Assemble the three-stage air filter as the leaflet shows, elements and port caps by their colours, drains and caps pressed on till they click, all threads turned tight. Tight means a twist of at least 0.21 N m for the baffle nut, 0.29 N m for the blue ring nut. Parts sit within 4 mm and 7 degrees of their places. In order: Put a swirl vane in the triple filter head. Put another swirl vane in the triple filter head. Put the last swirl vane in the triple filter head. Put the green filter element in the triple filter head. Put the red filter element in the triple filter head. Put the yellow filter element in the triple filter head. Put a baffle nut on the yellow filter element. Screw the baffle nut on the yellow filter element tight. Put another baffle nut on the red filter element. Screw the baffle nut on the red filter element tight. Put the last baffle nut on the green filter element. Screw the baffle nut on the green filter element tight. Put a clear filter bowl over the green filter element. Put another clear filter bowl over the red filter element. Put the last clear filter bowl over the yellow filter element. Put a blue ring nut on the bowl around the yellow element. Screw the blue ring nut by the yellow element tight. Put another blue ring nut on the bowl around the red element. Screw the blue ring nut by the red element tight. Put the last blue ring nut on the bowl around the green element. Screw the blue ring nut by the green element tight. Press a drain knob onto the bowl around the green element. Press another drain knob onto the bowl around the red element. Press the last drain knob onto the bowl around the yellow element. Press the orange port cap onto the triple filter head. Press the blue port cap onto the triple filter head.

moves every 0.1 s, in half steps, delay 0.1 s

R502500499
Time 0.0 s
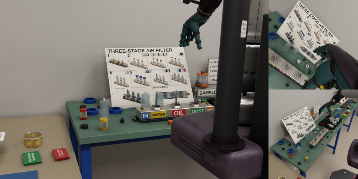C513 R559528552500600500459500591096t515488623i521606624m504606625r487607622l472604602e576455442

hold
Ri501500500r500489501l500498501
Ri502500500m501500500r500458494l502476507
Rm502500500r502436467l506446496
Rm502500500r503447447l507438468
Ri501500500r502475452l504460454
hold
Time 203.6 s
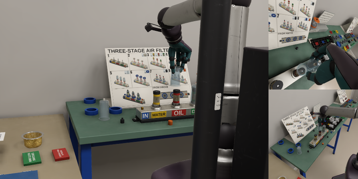C513 R547555555500600500559500581032t515523624i524571625m506570625r490542556l478542551e563489448

hold
hold
hold
R503508498
R503516498
R503524498
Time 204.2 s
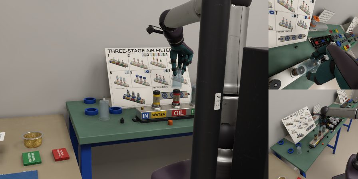C513 R548556555500600500559500581032t515523624i524571625m506570625r490542556l478542551e563489448

R503530498
R500540497
R500552497
R500562497
R500564497
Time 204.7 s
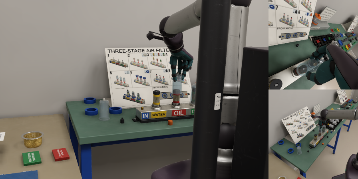C513 R548564555500600500559500581032t515523624i524571625m506570625r490542556l478542551e563490450

R500556497
R503544498
R502528499
hold
hold
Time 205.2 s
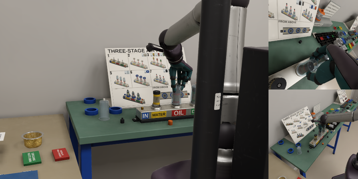C513 R548574554500600500559500581032t515523624i524571625m506570625r490542556l478542551e563490453

hold
R502500499500496500500t501513497i499493498m500494498r500501500
R502500499500494500500t500504499i500498499m500498499
R502498499500494500500t500499500i500501500m500501500r500499500
Rt500497500i500503500m500503500r500499500
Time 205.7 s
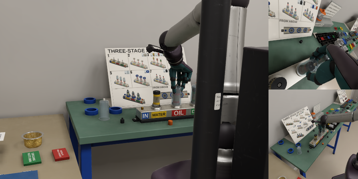C513 R548574555500600500557500582034t515522624i524572625m506571625r490542556l478542551e563490453

Rt500495500i500505500m500505500
Rt500493500i500507500m500508500r500500503l501498502
Rt500495500i500504500m500506500r500499504l501497504
Rm500503500r500499508l500498504
R503496498r500499506
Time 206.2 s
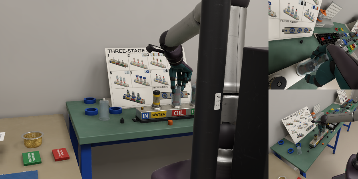C513 R548574555500600500556500583048t515515624i524578625m506579625r490541561l479540554e563490452

R503484498l500500502
R500464497r500500502
R500432497r500500502l501500502
R490408497
R451416492500496500500l500500502
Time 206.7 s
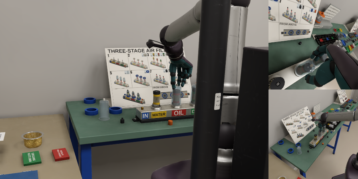C513 R548566554500600500556500583048t515515624i524578625m506579625r490540566l479540557e563489449

R405444485500494500500
R368484480500492500500l500500502e492506532
R352512478t500499500i500501500
R346528477500494500500
R343534477498492501500l501499501
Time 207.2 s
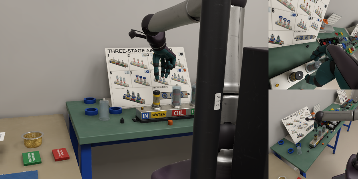C513 R524561552501600500553500585049t515515624i524579625m506579625r490540566l478540559e561491455

R343538477
R343538477500492500500m500501500
R343540477501492502500
R346538477501492502500e431540574
R356540477501494502500e427544569
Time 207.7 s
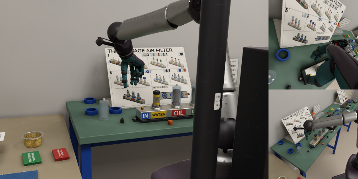C513 R492569548500600500548500587050t515514624i524579625m506580625r490540566l479539560e550496470

R373540479500494500500
R405538485
R437534488
R468524494501498502500
hold
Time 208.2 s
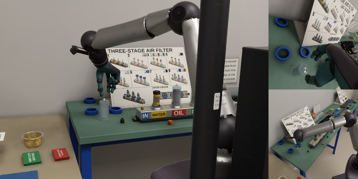C513 R473576545501600500546500589050t515514624i524579625m506580625r490540566l479539560e539503478

hold
R502500499
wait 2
R503512498i500499500m500499500
R503528498t501501500i500500501
R504544499t501506500i500497500m500497500r500500499l500500499
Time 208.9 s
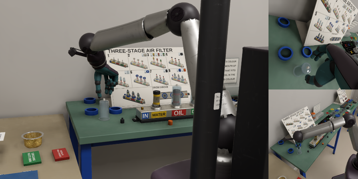C513 R473578545500600500546500589050t515514624i524579625m506579625r490540566l479539560e538504479

R503550500t500503500r500500499
R504548499t500505500i500497500m500497500
R503540498t500503500i500495500m500496500r500500501
R503524498500502500500t500504500i500495500m500495500r500500501l500500501
R502512499500504500500t500503500i500495500m500495500
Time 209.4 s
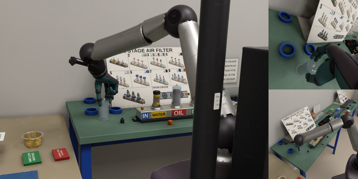C513 R473587545500600500546500589039t515520624i524574626m506575625r490540566l479539559e537505480

R502504499500506500500t500503500i500495500m500495500
R502500499500506500500t500499500i500499500m500495500
Ri500499500m500499500
Rt501507499i499497499m500498499r500500499l500500499
Rt501515497i499493498m500496498r500500497l501500497
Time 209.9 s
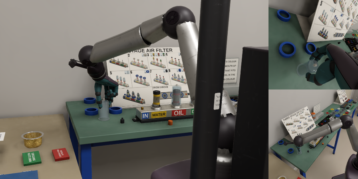C513 R473588545500600500549500587036t515520624i524571626m506570625r490540566l479539560e536506481

Rt501516497i499492498m500495498
Rt501515497m500494498r500500497
Rt501515497i499492498r500500497l501500497
Rm500493498r500500497
Rr500500497
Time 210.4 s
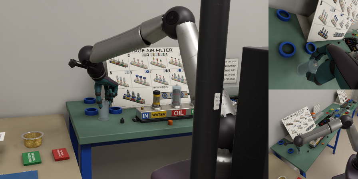C513 R473588545501600500549500587033t515522624i524570625m506570625r490540562l479539555e535506481

R504498499t501516496i499491498r500500497l500500498
Rl500500498
Rt501517496r500501497
Rl500501498
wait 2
R504482499r499501499l500501499
R510462500e515492496
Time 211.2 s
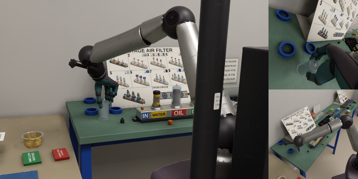C513 R473588545501600500549500587032t515522624i524570625m506570625r491540557l479540552e536506481

R532434503
R558414503r500502499l500501500
R592402505
R615400505498498501500
R633404506
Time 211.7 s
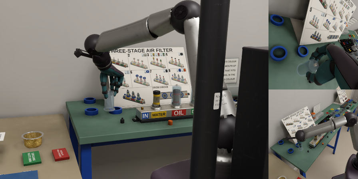C513 R482574546500600500549500587032t515523624i524570625m506570625r490543556l478541551e546498473

R642408507500496500500
R647414507
R647418507
R645434507500498500500
R630454505
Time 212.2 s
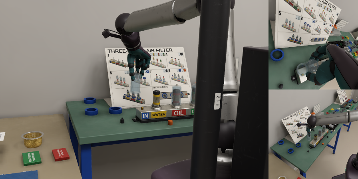C513 R510557547500600500547500588032t515523624i524570625m506570625r490543556l478541551e559490454

R599486504500498500500
R565510503
R533518500
hold
R506504498
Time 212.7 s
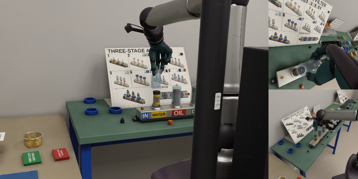C513 R526555548500600500546500589032t515523624i524570625m506570625r490543556l478541551e561489447

hold
hold
R503508498
R503518498
R503526498
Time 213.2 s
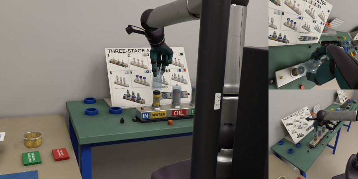C513 R527557548500600500546500589032t515523624i524570625m506570625r490543556l478541551e561489447

R502530499
R502540499
R502552499
R502562499e504504522
R502566499e505506526
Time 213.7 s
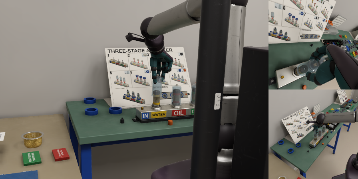C513 R526566548500600500546500589032t515523624i524570625m506570625r490543556l478541551e561489449

R502558499
R502544499
R502526499
hold
R503504498
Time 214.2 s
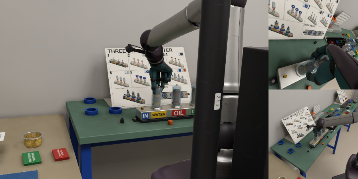C513 R526574548500600500546500589032t515523624i524570625m506570625r490543556l478541551e561490453

hold
hold
hold
R502498499500496500500t501508498i499496499m500496499
R502498499500494500500t499500500i500499500m500499500
R502498499500494500500t500498500i500502500m500502500
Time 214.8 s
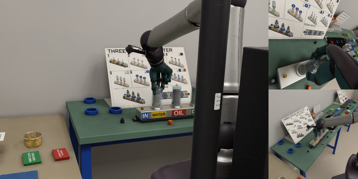C513 R527574548500600500545500589034t515521624i524570625m506570625r490543556l478541551e562490452

Rt500496500i500504500m500505500
Rt500494500i500507500m500508500r500499502l500499501
Ri500506500m500507500r500497503l500499504
Rt500497500r500498506l500499503
Rr500499504l501499505
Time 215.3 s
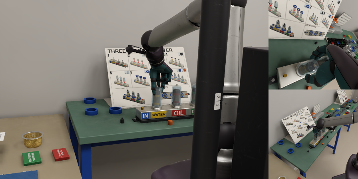C513 R527574548500600500543500590048t515515624i524578625m506578625r490540559l478540554e562490452

hold
R502486499r500500502l500500503
R502470499r500500502l500500502
R503446498r500500502l500500502
R503430498r500500502
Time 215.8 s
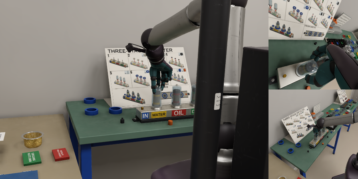C513 R527571548500600500543500590048t515515624i524578625m506578625r490540563l478540558e562490451

R503430498r500500502
R502440499r500500502l501499501
R502462499
hold
hold
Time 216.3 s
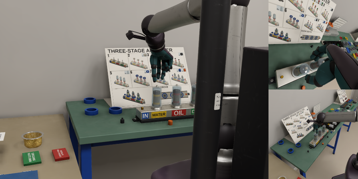C513 R527560548500600500543500590048t515515624i524578625m506578625r490540566l479539560e562489447

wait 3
Rt500497501i500504501m500502500r500500501
Rt500489502i499511502m499509502r500498512l500499504
Rt500480501i498521501m499518502r498512541l500501525
Rt500477498i497520499m498523500r497539554l497524546
Ri498514498m498519499r496565542l492559540
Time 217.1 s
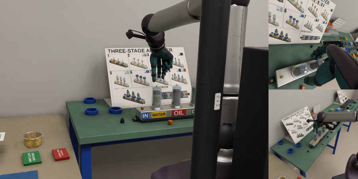C513 R527560548500600500543500590078t515500626i523595627m506591627r489541593l479536575e562489447

Ri499508497m499511498r499550518l492564518
Ri500505498r501527501l495542498
Ri500503499r501513498l500516494
Rl501505497
R497500500500496500500i500499500m500499500r500505499
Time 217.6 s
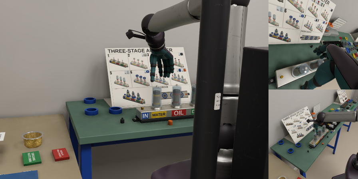C513 R527560548500600500543500590096t515489623i521606624m504606625r488604623l472602603e562489447

R484506502500492500500
R462516507500482500500t500502501i500497501m500497500r500497500l499500500
R433528511500472500500
R405538518500460500500t501505501i500495501m500499500r500495500l499499501
R380548522500450500500t500510502i500493501m500499500
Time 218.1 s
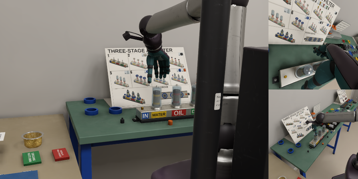C513 R520563549500600500534500594096t515490624i521603625m504603625r488604622l472600604e561490452

R366554526501444502500t500506500i500495500m500494500r500496500l500498501
R358558526501440502500t500503500r500497500e485532598
R356558526501440502500i500497500m500495500r500496500l500497501
R354560527501438502500m500495500r500496500l500498501
R354558527501438502500t500500499i500495500m500495500r500496500
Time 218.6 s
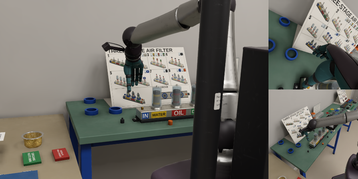C513 R493574555501600500495500600085t515497625i521596625m504597625r488598622l472597606e557496471

R354560527501440502500t500504500m500495500r500496500l500496502
R358558526501444502500t500505500i500496500m500495500r500496500l500498501
R372558524501448502500i500497500r500496500l501496501
R392554520501456502500t500504500i500497500m500497500r500496500l501497501
R424546513501466502500t500501500i500499500m500499500e472560562
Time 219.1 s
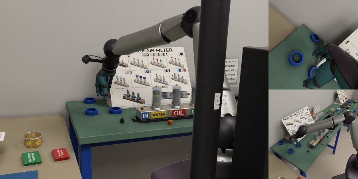C513 R464586561501600500457501590074t515501624i521590625m504590625r488592622l472593608e548510490

R456536509501478502500t500506500i500497500m500498500
R480520503t500501500i500499500m500499500
Rt500508500i500495500m500497500
Rt500499500i500501500m499500500
R502500499t500499500
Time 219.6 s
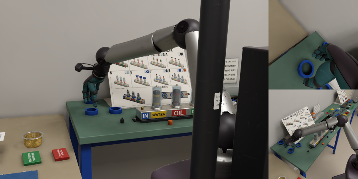C513 R456592562500600500446500584065t515507625i521586625m504588625r488589622l473592608e546515496

Rt500497500m500501500
hold
R503502500t500501500i500499500m500499500r500499500l500499501
R502512499t500506500i500496500m500498500
R502524499t500501500i500499500m500499500r500497500l500497501
R502536499t500508500i500495500m500497500
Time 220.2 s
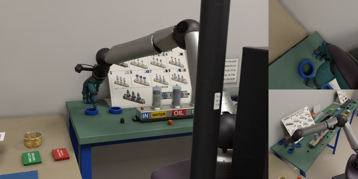C513 R456594562500600500446500584063t515508625i521586625m504587625r488588622l473589609e546515496

R502540499t500501500i500499500m500499500l499499500
R503536498t500505500i500497500m500498500
R503526498t500503500i500495500m500495500r500495500l499499499
R504514499500502500500l499501499
R503506500500504500500t500503500i500495500m500495500r500495500l499502499
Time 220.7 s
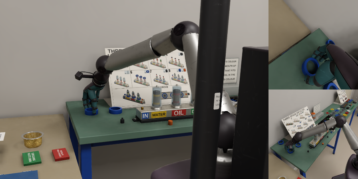C513 R456600562500600500446500584054t515512625i521581625m504582625r488583622l473583611e544517497

R502502499500506500500t500499500i500501500m500495500r500495500l499503498
R502500499500506500500t500506499i500497500m500499500r500494500l499496498
Rt501515498i500493499m500498499
Rt501524496i499488498m500496499l500496498
Rt501521497
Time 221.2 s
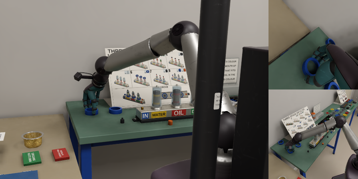C513 R456600562500600500449500586051t515515624i521580625m504582625r488576622l472578609e543516496

Rt501521496i499487498m500492499r500498500l500498500
Ri500486499
hold
R504492499
R509476498
R524456494500494500500m501492499r500497499
